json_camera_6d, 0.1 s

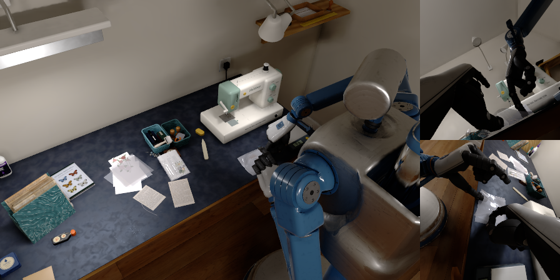R 359 55 1798, 19 66 72, -97 26 1, 0, tips 46 111 134, 41 156 172, 8 57 91, -14 53 84, -31 54 77. L 242 91 1691, -38 -55 74, 3 79 61, 68, tips 21 -5 177, 21 -127 178, 9 -62 106, -14 -57 94, -30 -55 84. Camera 1328, 3 -71 -70
{"right": {"position": [0.359, 0.055, 1.798], "rotation": [0.180, 0.700, -0.691, -0.965, 0.261, 0.012], "gripper": 0.000, "thumb": [0.046, 0.111, 0.134], "index": [0.041, 0.156, 0.172], "middle": [0.008, 0.057, 0.091], "ring": [-0.014, 0.053, 0.084], "little": [-0.031, 0.054, 0.077]}, "left": {"position": [0.242, 0.091, 1.691], "rotation": [0.923, -0.258, 0.286, 0.033, 0.793, 0.609], "gripper": 0.068, "thumb": [0.021, -0.005, 0.177], "index": [0.021, -0.127, 0.178], "middle": [0.009, -0.062, 0.106], "ring": [-0.014, -0.057, 0.094], "little": [-0.030, -0.055, 0.084]}}

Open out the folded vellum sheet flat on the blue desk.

{"right": {"position": [0.360, 0.056, 1.800], "rotation": [0.180, 0.702, -0.690, -0.963, 0.269, 0.023], "gripper": 0.000, "thumb": [0.047, 0.111, 0.134], "index": [0.040, 0.155, 0.173], "middle": [0.008, 0.057, 0.091], "ring": [-0.014, 0.054, 0.083], "little": [-0.031, 0.054, 0.077]}, "left": {"position": [0.231, 0.081, 1.702], "rotation": [0.922, -0.258, 0.288, 0.033, 0.794, 0.607], "gripper": 0.068, "thumb": [0.021, -0.005, 0.177], "index": [0.021, -0.127, 0.178], "middle": [0.009, -0.062, 0.106], "ring": [-0.014, -0.057, 0.093], "little": [-0.030, -0.055, 0.084]}}
